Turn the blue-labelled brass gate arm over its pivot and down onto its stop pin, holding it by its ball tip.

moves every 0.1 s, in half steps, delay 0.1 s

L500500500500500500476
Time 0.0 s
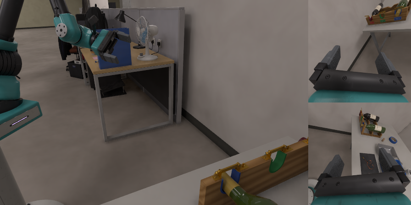C526 R406533311592533520534457416094 L471531445589520460457563435094

L504502489507506497500
L510504471519514496500
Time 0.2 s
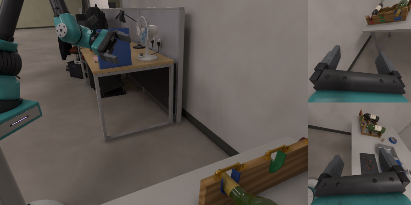C526 R406533311592533520534457416094 L471531445589520460457563435094

L518508451532524492500
L524512433546536487500
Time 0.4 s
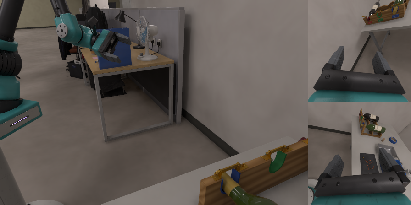C526 R406533311592533520534457416094 L472532441587522456454570445071

L529516418555544481500
L531518408562550474500
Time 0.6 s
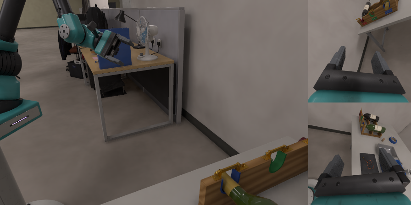C526 R406533311592533520534457416094 L475534433581527448452581467070

L533518407564554468500
L533518407564556464500
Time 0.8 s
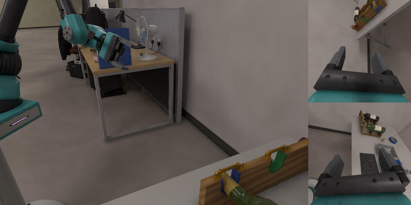C526 R406533311592533520534457416094 L479536422573532440458591497070

L533520409567556463500
L532518413565554460500
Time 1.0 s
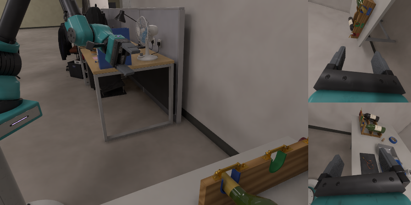C526 R406533311592533520534457416094 L483538412565538434473592527070

L532518413564556456500
L531520417562556456500
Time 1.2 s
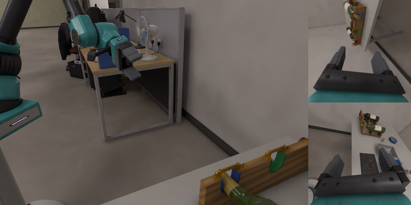C526 R406533311592533520534457416094 L486540402557545432496585553070

L531520419561558453500
L531518420561558451500
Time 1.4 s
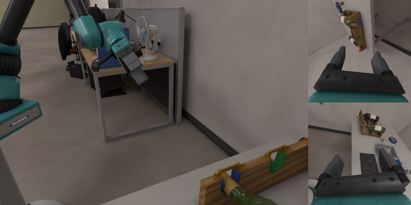C526 R406533311592533520534457416094 L489541395552551431516573566070

L530520422561556451500
L532520423561556451500
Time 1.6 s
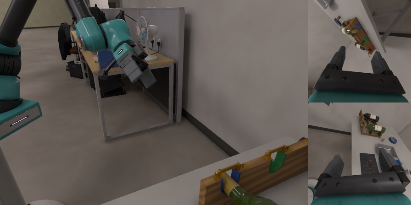C526 R406533311592533520534457416094 L493544384546559434550544575070

L531518429559556451500
L531518429559558449500
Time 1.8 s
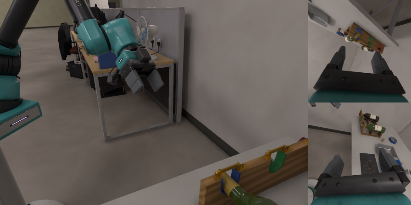C526 R406533311592533520534457416094 L497546376544566439571515568070

L532518431561556449500
L534516433561554451500
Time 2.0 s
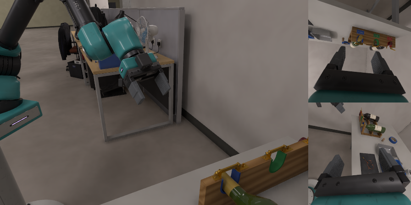C526 R406533311592533520534457416094 L500549368545570445585486551070

L534514435561554451500
L531514437563552454500
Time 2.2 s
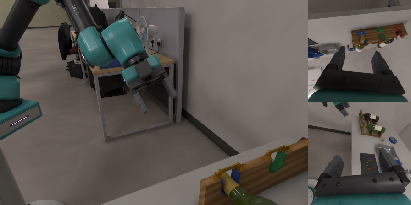C526 R406533311592533520534457416094 L503550361548574452588460526070

L531516439565550454500
L531514439565550454500
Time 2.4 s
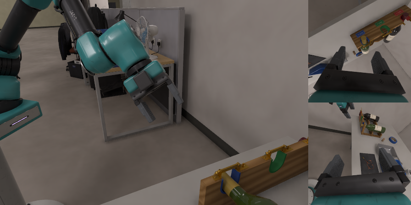C526 R406533311592533520534457416094 L506552354552576461581442496070

L532514441566548454500
L532514441566546454500
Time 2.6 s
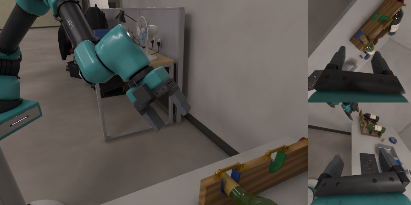C526 R406533311592533520534457416094 L510554348559575469567434466070

L532516445568544457500
L529514447570540459500
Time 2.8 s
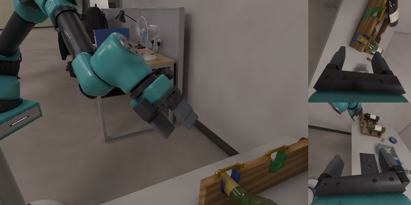C526 R406533311592533520534457416094 L513555341567571477547436439070

L527512446570534459500
L527512448570532457500
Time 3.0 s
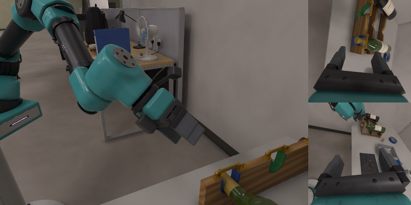C526 R406533311592533520534457416094 L516557335574565485527450418070

L524510454565526462500
L522510462556518466500
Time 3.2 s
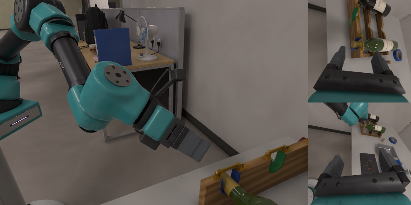C526 R406533311592533520534457416094 L519558330583556492511471405070

L516508471542512474500
L512506480528508481500
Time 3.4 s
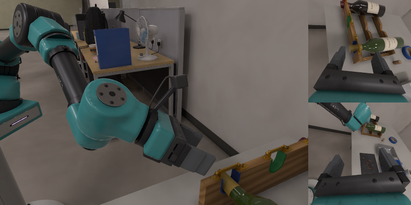C526 R406533311592533520534457416094 L521559326588547498503490401070

L506502489517504489500
hold
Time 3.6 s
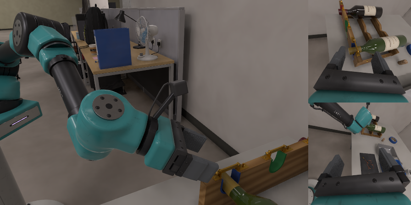C526 R406533311592533520534457416094 L522559324591542500500499400070

L500500500500500498500
hold
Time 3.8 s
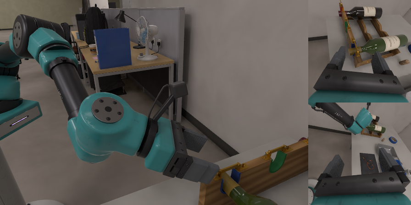C526 R406533311592533520534457416094 L522559324591541500500500400070

L500502500500500500460
L504504499501498496460
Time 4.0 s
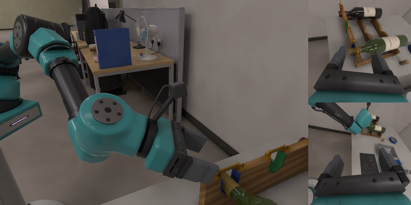C526 R406533311592533520534457416094 L522559324591541500500500400070

L509506498502492488460
L515512499504488482464
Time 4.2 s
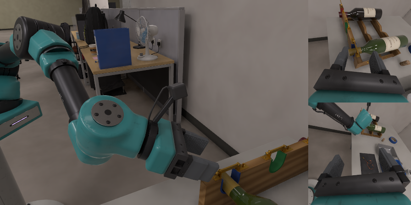C526 R406533311592533520534457416094 L523560324592539502501501400054

L519516498504486480500
L520520500504488482500
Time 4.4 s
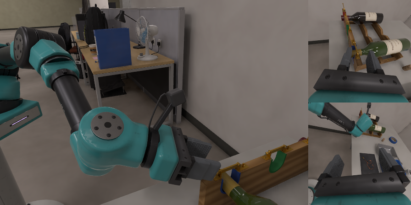C526 R406533311592533520534457416094 L525561324594532507506502400036

L518520502505492487500
L516514503
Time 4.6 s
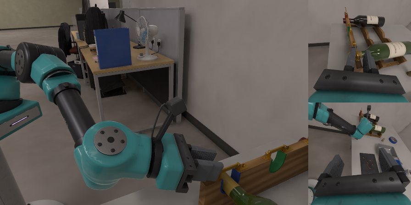C526 R406533311592533520534457416094 L527563324596526511511503401022

L510510502500498498500
L506506501
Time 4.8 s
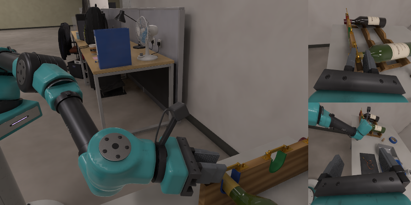C526 R406533311592533520534457416094 L528565324596525512512504401022

hold
hold
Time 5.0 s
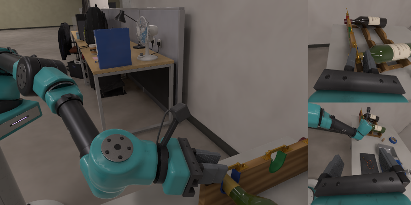C526 R406533311592533520534457416094 L529565324596525513512504401022

hold
L500500500500500500484
hold
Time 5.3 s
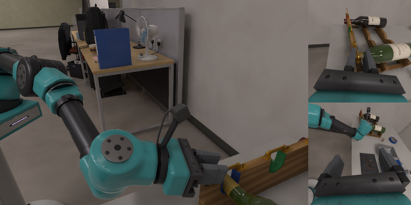C526 R406533311592533520534457416094 L529565324596525513512504401022

hold
hold
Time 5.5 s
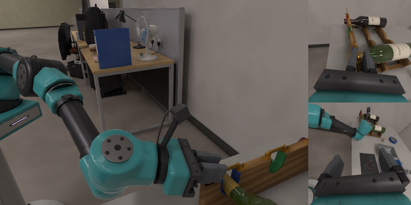C526 R406533311592533520534457416094 L529565324596525513512504401012

hold
hold
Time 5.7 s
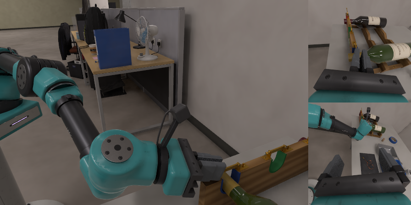C526 R406533311592533520534457416094 L529565324596525513512504401006

L500500500500500500497
L500500500500500500504
hold
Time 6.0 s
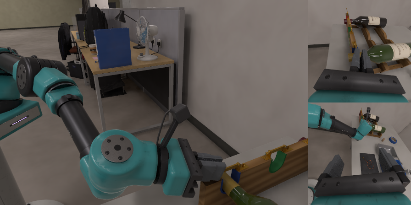C526 R406533311592533520534457416094 L529565324596525513512504401006

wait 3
L500496498508502502500
L500490498518506504500
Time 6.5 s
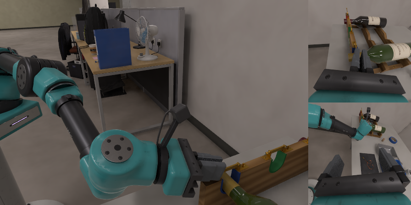C526 R406533311592533520534457416094 L529565324596525513512504401006

L501484496528510504500
L503482496532512504500
